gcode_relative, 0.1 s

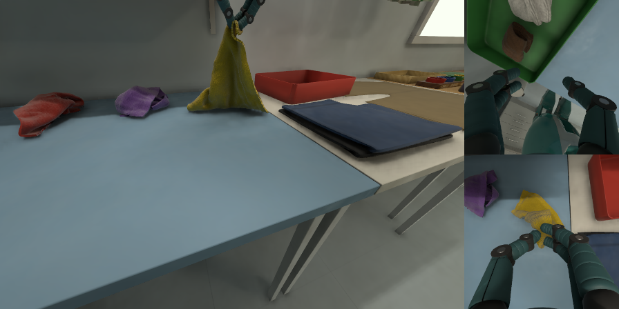R 583 -184 221, 46 -1 -89, -1 -100 1, 0, tips 0 -9 146, 12 6 147, -12 7 146. L 423 376 182, -20 3 -98, 47 -87 -13, 66, tips 0 42 146, 12 -41 147, -12 -40 147. Base. Head -20 35. Camera 182 -30 176, 77 -28 -58, -34 -94 0

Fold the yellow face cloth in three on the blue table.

T1 G91 G1 X-5.1 Y5.6 Z10.3 A0.1 B0.3 C0.1 S0.0
T2 G91 G1 X3.6 Y-8.0 Z1.1 A-0.9 B1.1 C2.9 S65.7
